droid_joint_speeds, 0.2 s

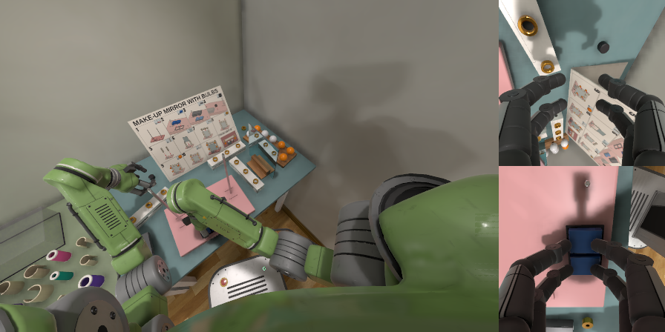R joints -50 -26 73 70 111 158 -36, 316 82 836, 1 1 -100, -95 -30 -2, 23, tips 19 -20 149, 18 19 148, -18 19 148, -18 -20 148. L joints 20 -16 59 89 148 136 -36, 525 281 918, 47 -15 -87, 81 47 36, 39, tips 18 27 147, 18 -27 146, -18 -27 146, -18 27 147. Torso joints 634. Base. Camera 102 -19 1470, 55 -16 -82, -27 -96 0

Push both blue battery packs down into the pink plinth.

[0.00, 0.00, -0.01, 0.00, 0.00, 0.00, 0.00, 0.81, 0.000, 0.020, -0.007, 0.000, 0.000, 0.000, 0.000, -0.003, -0.005, 0.000, 0.023, -0.011, 0.00, 0.00, 0.00, 0.00, 0.00, 0.00, 0.00, 0.69, 0.000, 0.000, 0.000, 0.000, 0.000, 0.000, 0.000, 0.000, 0.000, 0.000, 0.000, 0.000, 0.001, 0.000, 0.000, 0.00]
